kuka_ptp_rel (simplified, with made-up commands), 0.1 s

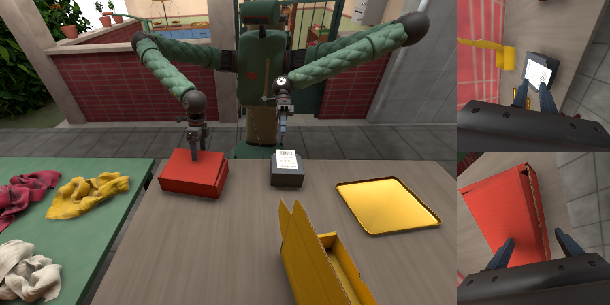R joints 117 33 -120 96 100 -66 -34, 866 -142 99, 23 0 -97, -97 -2 -23, 83. L joints 127 45 -126 132 46 -72 15, 729 181 148, 80 10 -59, -58 -8 -81, 22. Torso joints 459. Base. Camera 1466 176 635, -74 -23 -63, -25 97 -6

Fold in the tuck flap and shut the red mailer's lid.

R: PTP_REL {A1 -0.37, A2 -0.04, A3 -0.04, A4 0.03, A5 -0.23, A6 0.11, A7 0.26}
R: GRIP(82.3)
